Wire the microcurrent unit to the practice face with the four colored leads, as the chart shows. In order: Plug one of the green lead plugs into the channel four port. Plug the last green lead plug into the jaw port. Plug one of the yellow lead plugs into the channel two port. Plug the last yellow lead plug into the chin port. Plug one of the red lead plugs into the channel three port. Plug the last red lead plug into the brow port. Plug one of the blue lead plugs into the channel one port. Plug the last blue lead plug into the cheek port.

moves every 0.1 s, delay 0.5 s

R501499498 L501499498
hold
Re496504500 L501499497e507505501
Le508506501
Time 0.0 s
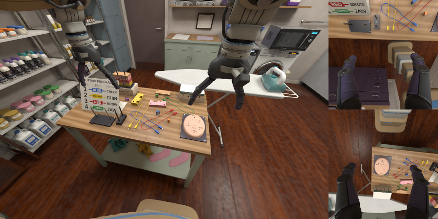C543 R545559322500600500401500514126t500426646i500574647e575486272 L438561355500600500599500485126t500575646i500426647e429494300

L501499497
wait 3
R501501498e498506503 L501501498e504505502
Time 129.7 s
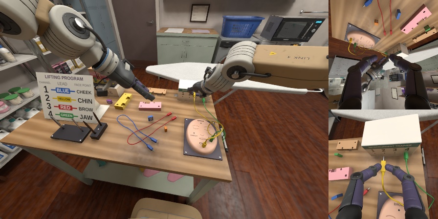C543 R543589374493574567596523485006t500488646i500511646e586524293 L487555337552577536446498584027t500522646i500479647e397507295

R502508501t500513494i500481491 L488490506
hold
hold
L501499498
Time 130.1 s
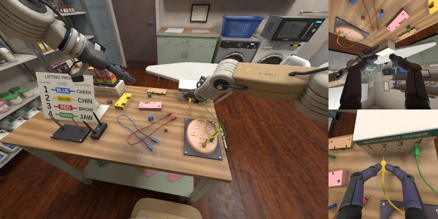C543 R541600378493575566596524483006t500489646i500511646e584530294 L472546345555572543439499580027t500522646i500479647e388510290

hold
hold
hold
R502499498 L503499498
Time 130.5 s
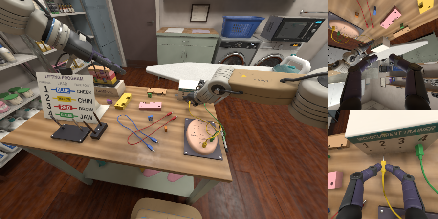C543 R542604379493574566596524483006t500489646i500511646e583533295 L465542349556569546437500578027t500522646i500479647e385511287

R503499498
L503498498
hold
hold
hold
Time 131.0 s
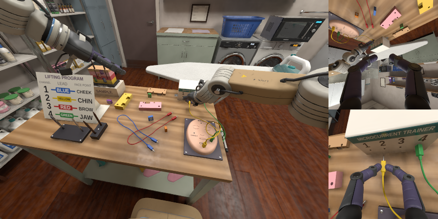C543 R542604379493574566596524483006t500489646i500511646e583533295 L465542349556569546437500577027t500522646i500479647e385511287

L501499499
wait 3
R502499504
R503500510
R502500511
R502499509
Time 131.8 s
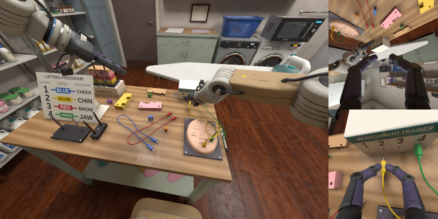C543 R542604379493574566596524483006t500489646i500511646e584533295 L466542349556569546437500577027t500522646i500479647e385511287

R502498506
R501498503
R501498503
R502498503
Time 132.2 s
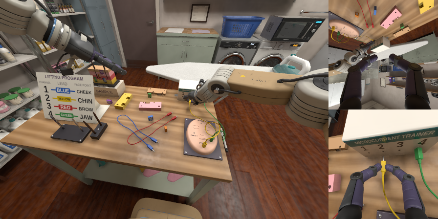C543 R543604382493575566596524483006t500489646i500511646e582533295 L466542349555570546437500577027t500522646i500479647e385511287

hold
Rt500515493i500479489
Rt500518491i500475486
Rt500521490i500471484
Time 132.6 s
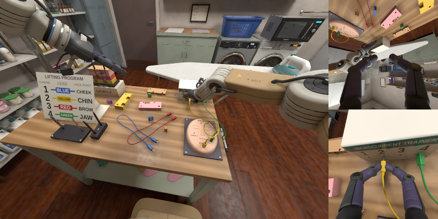C543 R543604385493574566596524483006t500489646i500511646e580535295 L466542349556569546437500577027t500522646i500479647e385511287

Rt500524486i500466479
R502499501t500527484i500463475
R502499503t500528483i500462474
Rt500527484
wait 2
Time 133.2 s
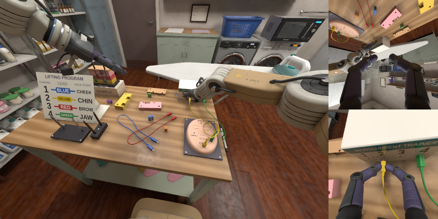C543 R543604386493574566596524483006t500489646i500511646e579535296 L466542349556569546437500577027t500522646i500479647e386511288

hold
R502499500
R502499502
R502499503
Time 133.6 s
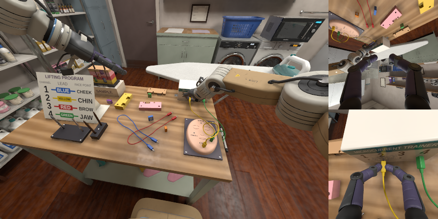C543 R544604387493574566596524483005t500490645i500511645e578535296 L466542349556569546437500577027t500522646i500479647e386511288

R502499504
R502499505
R503499505
R503498506
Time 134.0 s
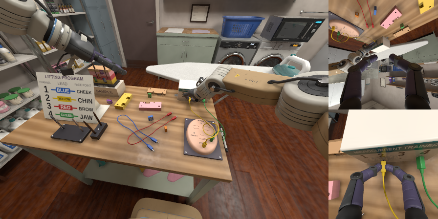C543 R544604387493574566596524483005t500489645i500511645e578535296 L466542349556569546437500577027t500522646i500479647e386511288

R503498507
hold
hold
hold
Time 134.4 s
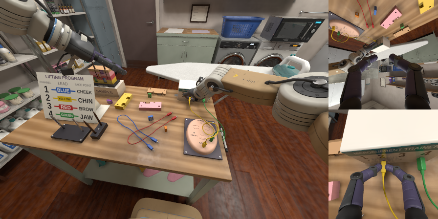C543 R544604388493575566596524483005t500490645i500511645e576536296 L466542349556569546437500577027t500522646i500479647e386511288

R502498501
R502498499
R501498498
R501498496
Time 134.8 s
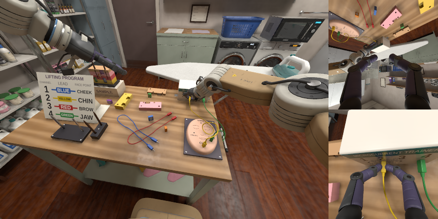C543 R544604389493575566596524483005t500490645i500511645e575537296 L466542349556569546437500577027t500522646i500479647e386511288

hold
Rt500525487i500464477
Rt500522488i500467480
Rt500518491i500473485
Rt500515493i500478489
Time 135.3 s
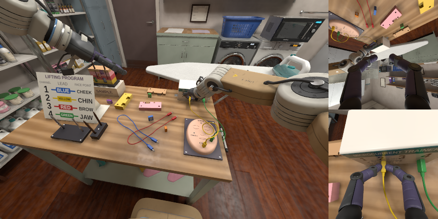C543 R544604388493574566596524483005t500490645i500511645e576536296 L466542349556570546437500577027t500522646i500479647e386511288

Rt500505498i500492497
Rt500499500i500501500
Rt500497500i500503500
Rt500496500i500504500
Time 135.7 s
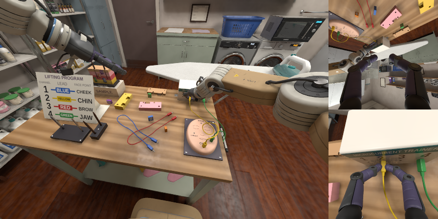C543 R544604388493574567596524483006t500489646i500511646e577536296 L466542349556569546437500577027t500522646i500479647e385511287

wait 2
Rt500498500
R501497498t500494500i500505500
R500489495
R500477491
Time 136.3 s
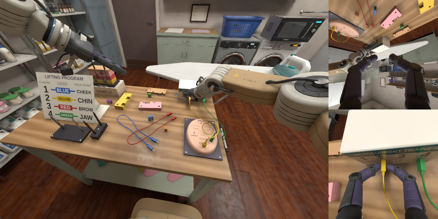C543 R544604388493574566596524483013t500485646i500515646e577536296 L466542349556569546437500577027t500522646i500479647e385511287

R502464484500499500500
R504456479500498499500
R513454473500497498500
R520459468501496497500
R525463465501495496500
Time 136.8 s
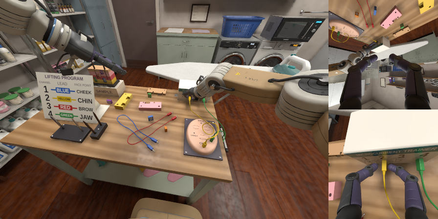C543 R543601387493574567596524483024t500479646i500520646e577535295 L466542349556570546437500577027t500522646i500479647e385511287

R527466465501495495500
R528466464501494494500
R528466464501494494500
R529466464501495495500
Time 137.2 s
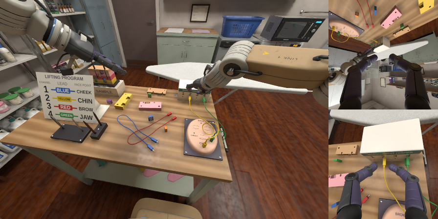C543 R547584378492574567597522487026t500478646i500521646e587522292 L466542349556569546437500577027t500522646i500479647e386511287

R529466463501495495500
R529466464501494494500e527482466
R528466464501494494500
R528466464500495495500
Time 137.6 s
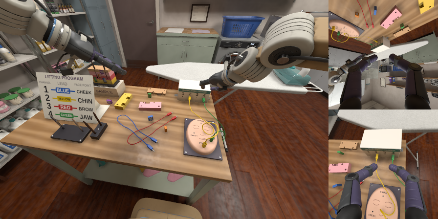C543 R557570364492572569599515495026t500478646i500521646e603511283 L466542349556569546437500577027t500522646i500479647e385511287

R527467465500495495500
R522473471501496496500
R516481479500497497500
R509489489
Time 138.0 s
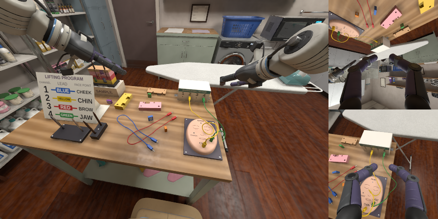C543 R569556349492570571600508504026t500478646i500521646e616503270 L466542349556569546437500577027t500522646i500479647e385511288

hold
R500498499500500499500
hold
hold
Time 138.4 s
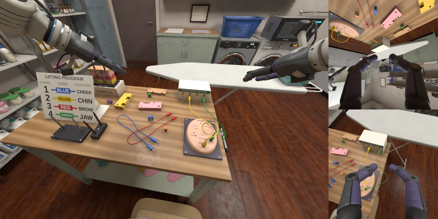C543 R579543336492569571599501511026t500478646i500521646e627500253 L466542349556569546437500577027t500522646i500479647e385511288

hold
B500507499
B500519499
B500533499
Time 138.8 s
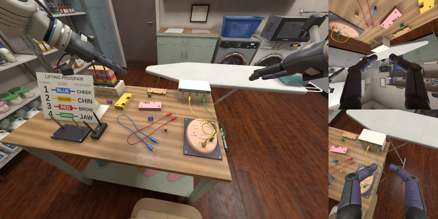C543 R580542335492570571599500511026t500478646i500521646e627500252 L466542349555570546437500577027t500522646i500479647e385511288

B500545498
R496498499 B500555497
B499561497
B499563498
B500563498
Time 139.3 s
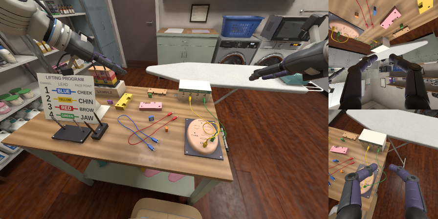C543 R580543335492570571599500511026t500478646i500521646e623499253 L466542349555570546437499577027t500522646i500479647e381512288

B500559498
B499550498
B499539498
B500525499
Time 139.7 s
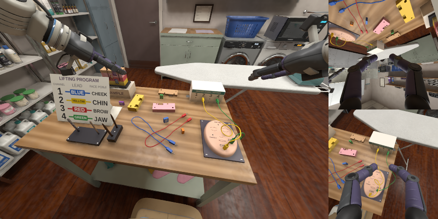C543 R580542335492570571599500511026t500478646i500521646e627499253 L466542349555570546437500577027t500522646i500479647e385512288

B500512500
hold
hold
hold
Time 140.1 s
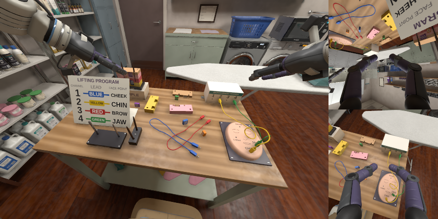C543 R580542335492570571599500511026t500478646i500521646e628500252 L466542349556569546437500577027t500522646i500479647e386511288

hold
hold
hold
hold
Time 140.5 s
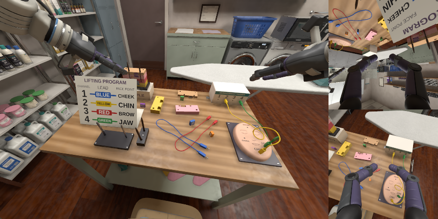C543 R581542335492570571599500511026t500478646i500521646e628500252 L467542349555570546437500577027t500522646i500479647e386511288

R498505502497503501500e493495506
R495512506493507503500e484490512
R491520511489512504500e475489523
R488526514487516505500e466489530
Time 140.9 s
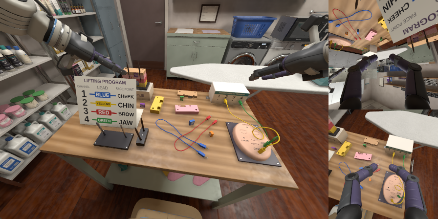C543 R580542335492570571599500511026t500478646i500521646e627500253 L466542349556569546437500577027t500522646i500479647e385511288

R487530516487519504500e459491533
R487532517487521503500e453496537
R486533518489523501500e448500537
R486534518492524499500e444506536
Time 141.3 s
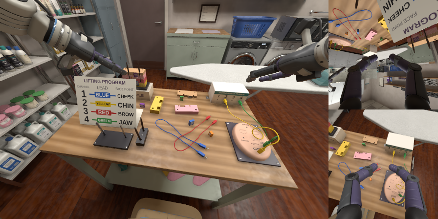C543 R579545336494573568600502506026t500478646i500521646e624497255 L466542349555570546437500577027t500522646i500479647e385511288

R485537519495525498500e442516536
R485539519498526497500
R486540518501525496500
R488544516503523496500
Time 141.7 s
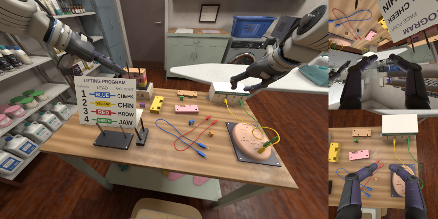C543 R574560344507586550597507475026t500478646i500521646e602494272 L466542349555570546437500577027t500522646i500479647e385511288

R491547511503517497500
R495549506502511498500
R498541502501507499500
R500529500502504500500
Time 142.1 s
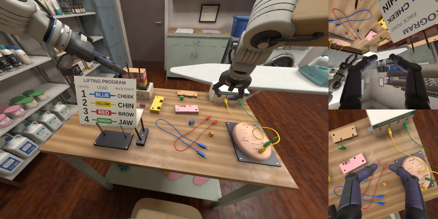C543 R569574351524589538584501445026t500478646i500521646e584499282 L466542349555570546437500577027t500522646i500479647e385511288

R501514499
R501504499
R501500498500500500500
hold
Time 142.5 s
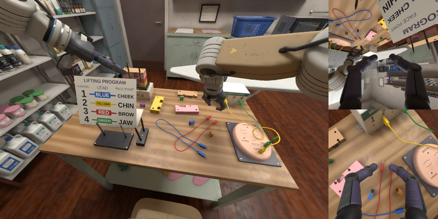C543 R565594356537587532566499425026t500478646i500521646e567516291 L466542349555569546437500577027t500522646i500479647e386511287

hold
hold
hold
hold
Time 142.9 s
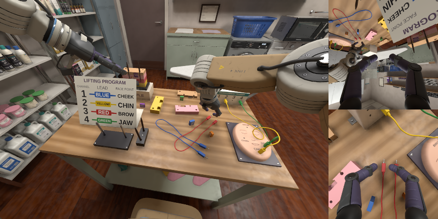C543 R565602357538587532563500423026t500478646i500521646e565522293 L466542349556569546437500577027t500522646i500479647e386511287

R500499499
hold
hold
R501498498
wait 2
R501499498
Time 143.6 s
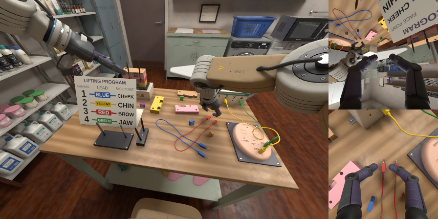C543 R565602357539587532563500423026t500478646i500521646e565522293 L466542349556569546437500577027t500522646i500479647e386511288

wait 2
R500508498500501500500
R500516498
R500518498500501500500
R501515498
R501511497
R502507497
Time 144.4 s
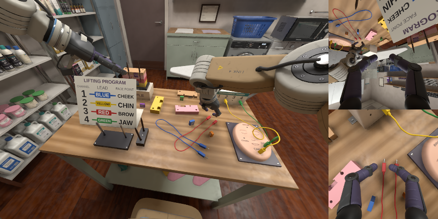C543 R564602357539587532563500423026t500478646i500521646e565522293 L466542349556569546437500577027t500522646i500479647e386511288

R502503497
hold
hold
Rt500505500i500496500
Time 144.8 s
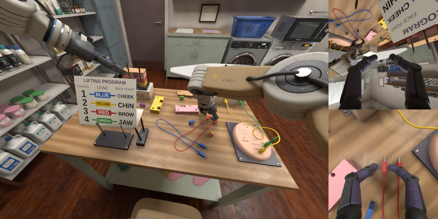C543 R564610357539587531562500422026t500478646i500521646e564527294 L466542349556570546437500577027t500522646i500479647e386511287

hold
Rt500505500
Rt500505500i500496501
Rt500505500i500496501
Rt500506500i500496500
